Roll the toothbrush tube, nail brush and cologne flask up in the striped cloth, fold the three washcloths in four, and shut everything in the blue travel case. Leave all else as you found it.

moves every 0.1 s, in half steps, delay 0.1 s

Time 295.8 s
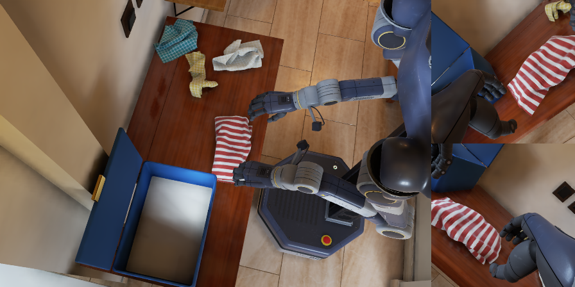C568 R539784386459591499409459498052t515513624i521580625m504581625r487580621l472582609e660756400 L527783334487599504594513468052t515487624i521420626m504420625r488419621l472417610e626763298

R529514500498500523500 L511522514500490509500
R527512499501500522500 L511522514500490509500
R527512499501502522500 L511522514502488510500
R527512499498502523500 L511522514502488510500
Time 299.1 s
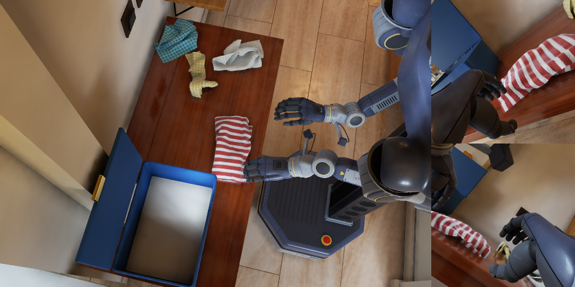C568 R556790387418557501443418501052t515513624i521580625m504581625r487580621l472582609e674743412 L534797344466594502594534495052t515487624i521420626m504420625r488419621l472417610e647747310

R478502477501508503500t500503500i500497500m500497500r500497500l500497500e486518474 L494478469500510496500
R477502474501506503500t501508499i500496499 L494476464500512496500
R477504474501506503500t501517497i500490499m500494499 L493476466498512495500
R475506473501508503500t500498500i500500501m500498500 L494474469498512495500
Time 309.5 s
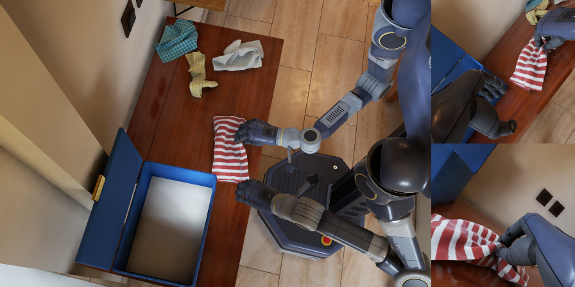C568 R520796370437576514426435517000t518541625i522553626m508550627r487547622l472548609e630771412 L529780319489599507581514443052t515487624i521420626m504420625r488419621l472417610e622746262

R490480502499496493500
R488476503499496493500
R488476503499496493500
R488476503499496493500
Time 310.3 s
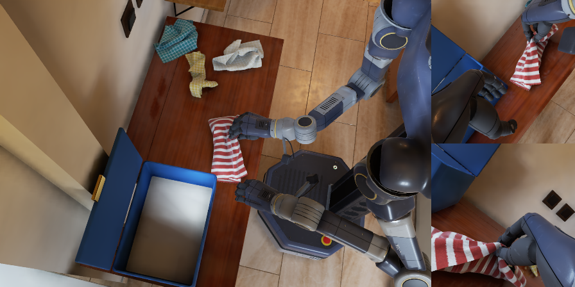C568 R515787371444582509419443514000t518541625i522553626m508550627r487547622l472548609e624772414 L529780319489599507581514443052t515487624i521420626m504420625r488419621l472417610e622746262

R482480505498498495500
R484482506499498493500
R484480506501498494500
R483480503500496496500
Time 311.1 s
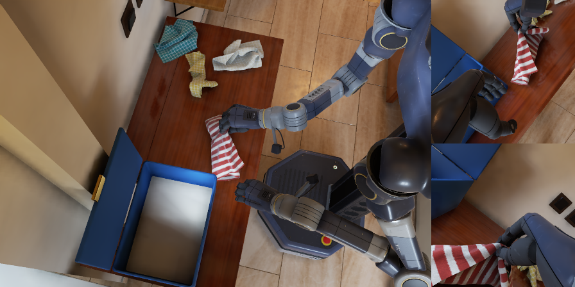C568 R507779373452588506413452511000t518541625i522553626m508550627r487547622l472548609e610772418 L529780319489599507581514443052t515487624i521420626m504420625r488419621l472417610e622746262

hold
hold
hold
hold
hold
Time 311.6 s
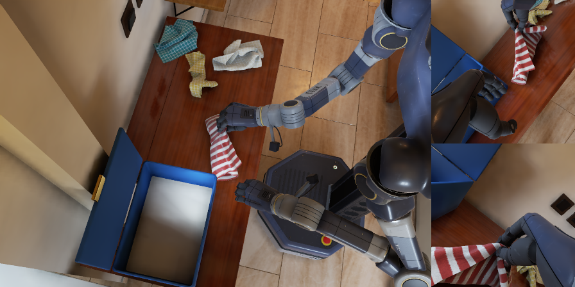C568 R506778373453588505412453510000t518541625i522553626m508550627r487547622l472548609e608772418 L529780319489599507581514443052t515487624i521420626m504420625r488419621l472417610e622746262

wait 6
R513504499 L511502505505498509500
R523508497500498500500 L518506508508496517500
R526510496 L520506509509494519500
R525512498500498500500 L520506509511494520500
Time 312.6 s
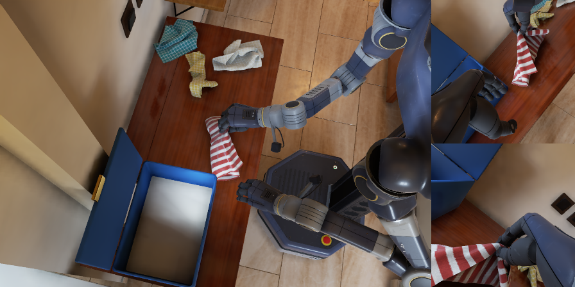C568 R508779372453588505412453510000t518541625i522553626m508550627r487547622l472548609e611772417 L530781320482598510581520445052t515487624i521420626m504420625r488419621l472417610e628743263

R524512500 L518508508511494520500
R522512499500498500500 L517510510509494519500
R523512497 L517508510509494519500
R525512498500498500500 L518508508511494518500
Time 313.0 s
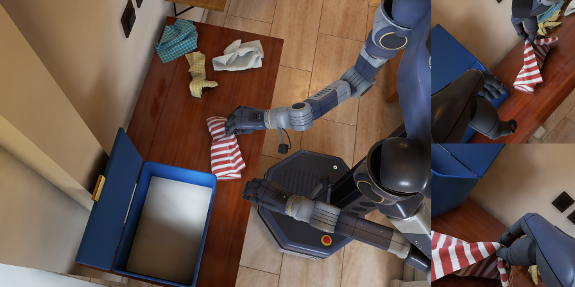C568 R513782372453588504412453508000t518541625i522553626m508551627r487547622l472548609e619772415 L534783322467593516579536451052t515487624i521420626m504420625r488419621l472417610e639734266

R525512498500496500500 L518508508511494518500
R526512496500496500500 L516508509509494519500
R527510499500496500500 L516508509509494519500
R527510499500494500500 L517508510509496519500
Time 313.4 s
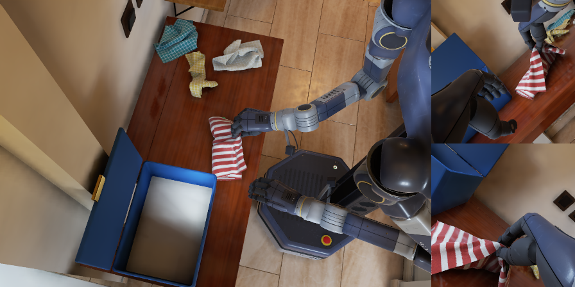C568 R518785371453588503412453506000t518541625i522553626m508551627r487547622l472548609e627771413 L537784324453586521575551458052t515487624i521420626m504420625r488419621l472417610e641727263

R526512496500494500500 L517508510509496519500
R526512496500496500500 L516508509511494520500
R527510499500496500500 L516508509511494520500
R527510499500496500500 L517510510509494519500
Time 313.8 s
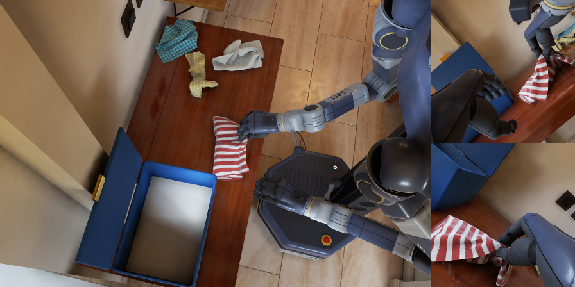C568 R524787370453588502412453503000t518541625i522553626m508551627r487547622l472548609e636769411 L540786326440576525568565465052t515487624i521420626m504420625r488419621l472417610e639726260

R523508497500496500500 L517510512509494519500
R521506498 L515508511509494519500
R521506498500498500500e528488491 L516508509509494519500
R521506498500498500500 L516510509510494518500
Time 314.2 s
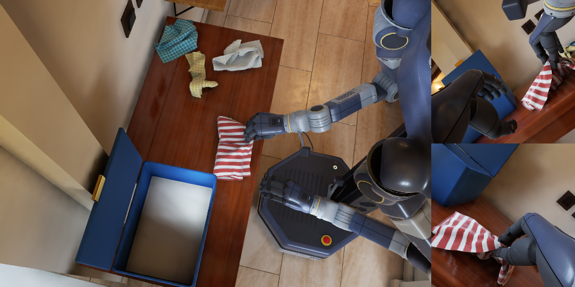C568 R529789370453588500412453501000t518541625i522553626m508551627r487547622l472548609e643767410 L543788328428564527558577473052t515487624i521420626m504420625r488419621l472417610e638730262

R521506498500498500500 L516510509510496518500
R521506498500498500500 L515510511509496519500
R521506498500496500500 L515510511511494520500
R518504499 L515510511510494518500
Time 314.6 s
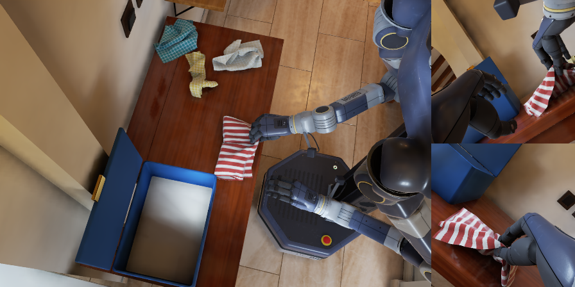C568 R533791369453588500412453499000t518541625i522553626m508551627r487547622l472548609e649764408 L546789330419551528547586481052t515487624i521420626m504420625r488419621l472417610e637736265

R512502499 L510506507504498511500
L504502502501500503500
hold
hold
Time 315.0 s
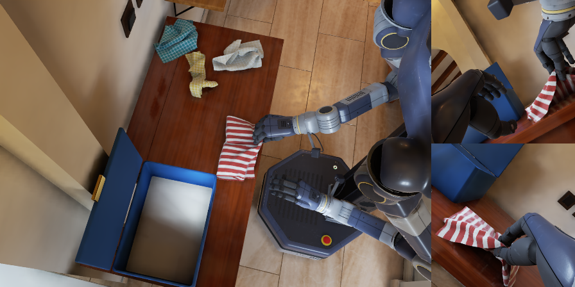C568 R536791369453588499412453498000t518541625i522553626m508551627r487547622l472548609e651763408 L548790331414542528540591486052t515487624i521420626m504420625r488419621l472417610e636740269

hold
L499500502
R504500500 L502502505t500497500i500502500m500501500r500504500l500504500
R512502499 L506508511499498502500t500487498i500507499m500504499
R516504499498498499500 L509512515501496503500t500496500i500502500m500501500r500504500
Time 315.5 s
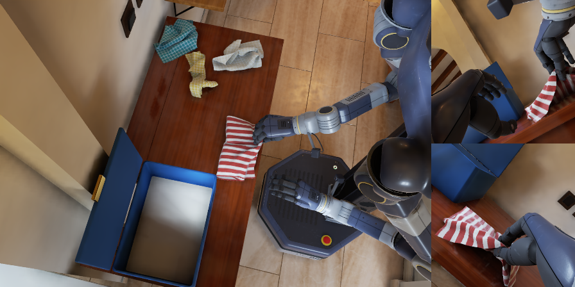C568 R536791369453588499412453498000t518541625i522553626m508551627r487547622l472548609e651762408 L548791331414542528540591486052t515486624i521420626m504420625r488419621l472418610e636741269

R518504499 L510512516501496503500t501486498i500507499m500505499
R517502497499498502500 L510512516499496502500t500504501i500499500m500501500
R518504495 L510512518501496503500
R517504497500498500500 L508512517501496503500
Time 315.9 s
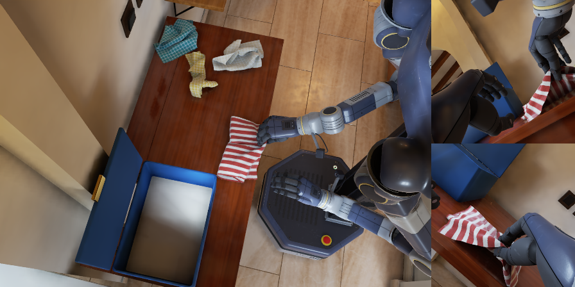C568 R539792368453588498412453497000t518541625i522553626m508551627r487547622l472548609e655760409 L550793335412541526539591488035t516475623i521427625m504424625r488423621l472420610e637744273

R517504497 L509512515501496503500
R517504497500498500500 L510514516
R519504498 L510512518499496502500
R519504498 L510512516499496502500
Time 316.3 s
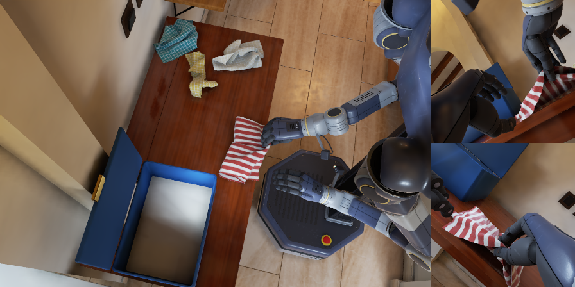C568 R543793367453588498412453496000t518541625i522553626m508551627r487547622l472548609e658758409 L552796338411539524537592490044t515482624i521424625m504423625r488423621l472420610e636747277

R516502499500498500500 L510512516501496503500
R512502497 L508510512e492512507
hold
L499500502
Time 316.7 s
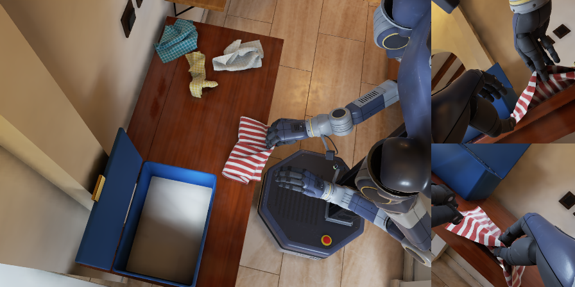C568 R547794366453588497412453495000t518541625i522553626m508551627r487547622l472548609e661756410 L554799341410537521536593491044t515482624i521424625m504423625r488423621l472420610e636750280

R500500500
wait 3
L501502498
hold
hold
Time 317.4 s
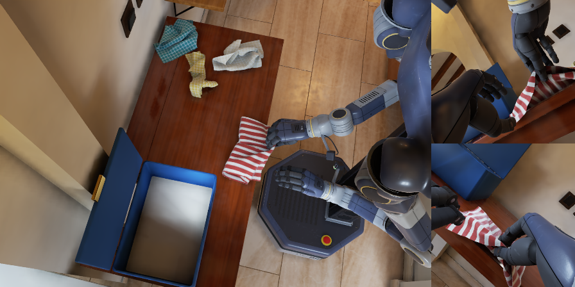C568 R547794366453588497412453495000t518541625i522553626m508551627r487547622l472548609e661756410 L554799341410537521536593491044t515482624i521424625m504423625r488423621l472420610e635750280

hold
R502498501 L498500504
R502496501 L495500506501500503500
R502496501 L494500508
R502496501 L494498508501500503500
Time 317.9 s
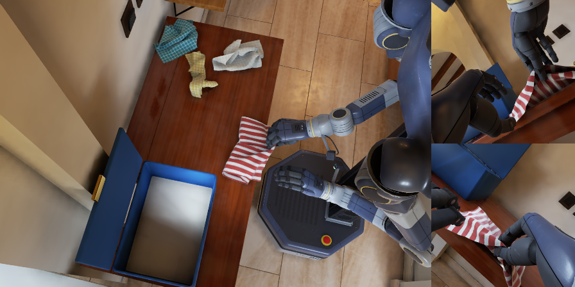C568 R547794366453588497412453495000t518541625i522553626m508551627r487547622l472548609e661756410 L554799342409537521535593491044t515482624i521424625m504423625r488423621l472420610e635751281

R502494501 L491498509500500504500
R503494499 L491500509500500504500
R503494499 L492500507501500503500
R502494501 L494500508501500503500
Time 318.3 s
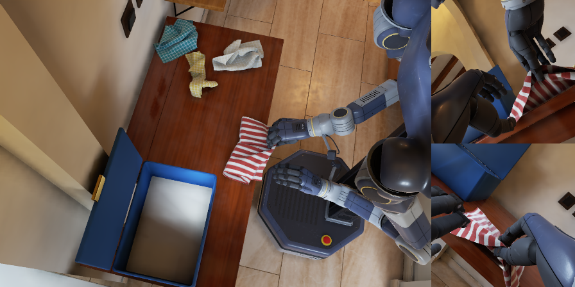C568 R547792366453588497412453495000t518541625i522553626m508551627r487547622l472548609e661756410 L552799343408534521533594492044t515482624i521424625m504423625r488423621l472420610e633753282

R502496501 L493500510501500503500
R502496501 L491500509501500503500
R503494499 L494500508500500504500
R503494499 L494500508500500504500
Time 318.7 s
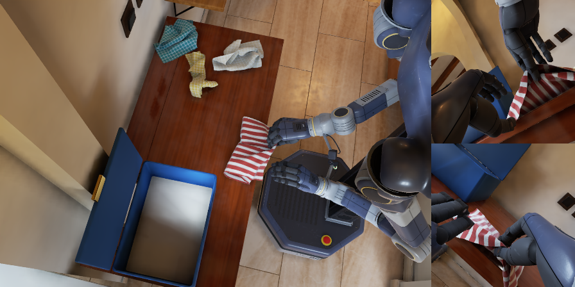C568 R548791366453588497412453495000t518541625i522553626m508551627r487547622l472548609e662756410 L550799345408532522531595492044t515482624i521424625m504423625r488423621l472420610e632755284

R502494501 L492498507501500503500
R502494501 L491498509501500503500
R503494499 L493500510500500504500
R503494499 L494500508500500504500
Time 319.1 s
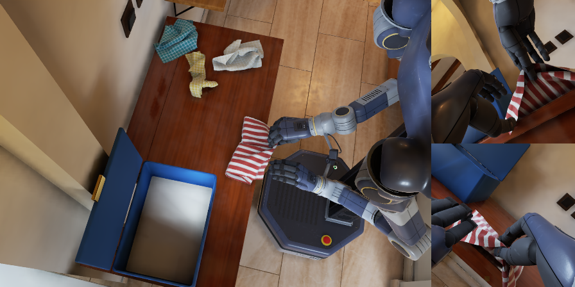C568 R548790366453588497412453495000t518541625i522553626m508551627r487547622l472548609e662755410 L549798347407529522528596493044t515482624i521424625m504423625r488423621l472420610e630756285

L494500508501500503500
L491500509501500503500
L491500509501500503500
L494500508500500504500
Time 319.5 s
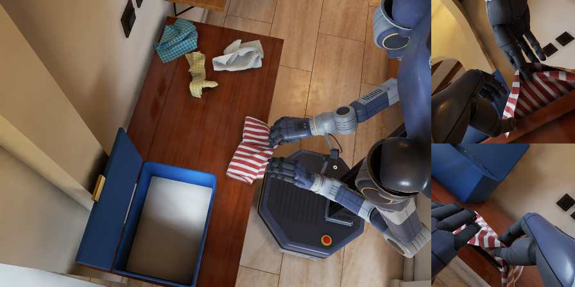C568 R548790366453588497412453495000t518541625i522553626m508551627r487547622l472548609e662755410 L547798349406526522525596494044t515482624i521424625m504423625r488423621l472420610e628758287

L493498506
L491498505
L489498504
L490498502
